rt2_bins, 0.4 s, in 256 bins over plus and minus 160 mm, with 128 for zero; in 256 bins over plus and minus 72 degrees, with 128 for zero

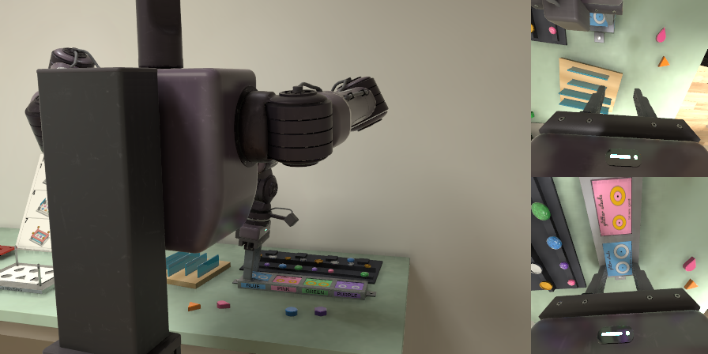R 452 16 34, -5 11 -99, -99 -10 4, 46. L 384 135 119, 1 -1 -100, -100 -8 0, 52. Base. Camera -732 -475 497, 92 35 -18, 35 -94 -1

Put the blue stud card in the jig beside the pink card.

0 129 127 128 128 128 128 114 128 128 128 128 128 128 135 128 128 128
